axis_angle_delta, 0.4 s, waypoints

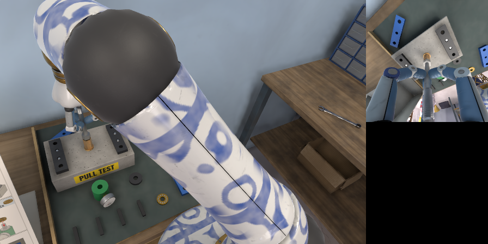R 522 199 953, -1 0 -100, -89 -45 1, 6, tips 0 -10 132, 10 6 132, -10 6 132. Base. Camera 42 229 1453, 56 -40 -73, -47 -88 11

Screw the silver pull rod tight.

position: 0.0 -0.1 0.0; rotation: 0.00 0.00 1.00 10.0; gripper: 1.0; thumb: 0.0 -0.2 0.0; index: 0.1 0.0 0.0; middle: -0.1 0.1 0.0
base: 0.0 0.0 0.0
